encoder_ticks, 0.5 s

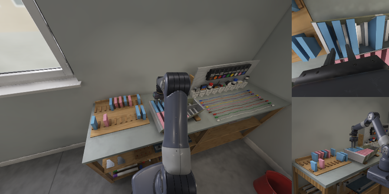R joints 15 48 66 0 66 -16, 589 -145 157, 0 0 -100, 1 -100 0, 35. Torso joints 576. Base. Camera 23 131 760, 73 -20 -65, -26 -97 0
2222,2597,2796,2045,2796,1868,35,576,0,0,2048

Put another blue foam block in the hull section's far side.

2067,2587,2835,2048,2768,2022,35,576,0,0,2048
